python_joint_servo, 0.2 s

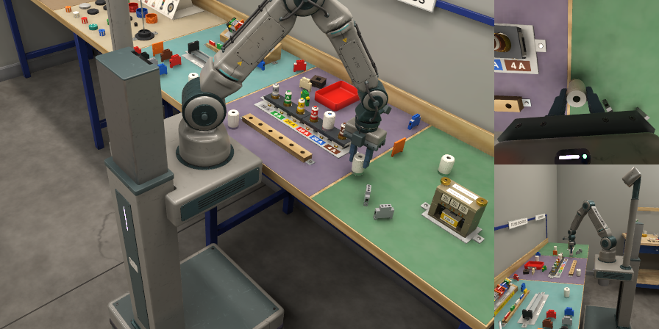R joints 34 33 -3 116 3 31 -47, 428 -269 59, 1 0 -100, 14 -99 0, 36. Torso joints 531. Base. Camera -608 -948 968, 52 59 -62, 77 -64 3
arm.servo_j([0.592, 0.571, -0.050, 2.017, 0.055, 0.546, -0.824])
arm.gripper.move(0.036)
torso.move(0.531)
base.move(0.000, 0.000, 0.000)

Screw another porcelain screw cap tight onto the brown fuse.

arm.servo_j([0.618, 0.492, -0.013, 2.004, 0.016, 0.637, -0.932])
arm.gripper.move(0.026)
